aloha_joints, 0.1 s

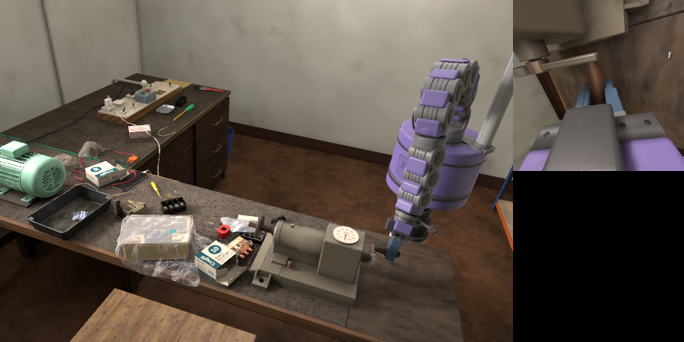R joints -29 20 9 29 16 -7 51, 532 215 97, 40 14 -90, -74 -54 -41, 26. Torso joints 186. Base. Camera 1461 685 938, -52 -68 -52, -82 57 7
[-0.511, 0.342, 0.157, 0.505, 0.280, -0.127, 0.887, 0.27, 0.186, 0.000, 0.000, 0.000]

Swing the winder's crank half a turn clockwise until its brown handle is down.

[-0.560, 0.371, 0.198, 0.481, 0.230, -0.131, 0.891, 0.23, 0.186, 0.000, 0.000, 0.000]
